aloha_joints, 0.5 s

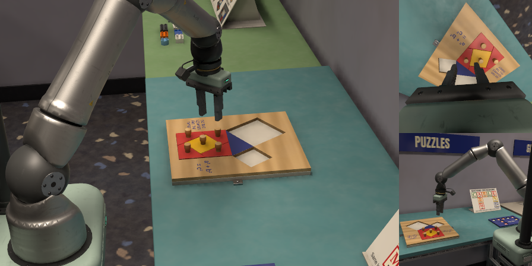R joints -37 35 17 94 -13 51 13, 407 424 139, 3 3 -100, -72 70 0, 40. Torso joints 520. Base. Camera 264 -1077 913, 7 87 -48, 99 -9 -3
[-0.648, 0.611, 0.294, 1.634, -0.222, 0.890, 0.225, 0.37, 0.520, 0.000, 0.000, 0.000]

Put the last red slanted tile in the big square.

done
